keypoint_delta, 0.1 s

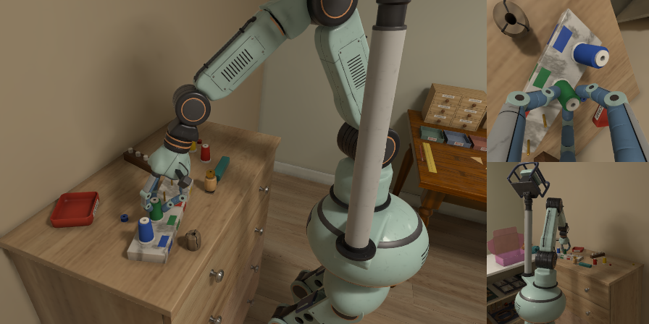R -174 491 594, -32 93 -18, -95 -32 6, 25, tips 0 -20 146, 19 10 146, -18 10 146. Base. Camera 563, 3 52 85, 100 -6 0

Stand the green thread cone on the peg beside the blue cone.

R500497500504501500496499500t500497500i503501500m497501500 B500500500
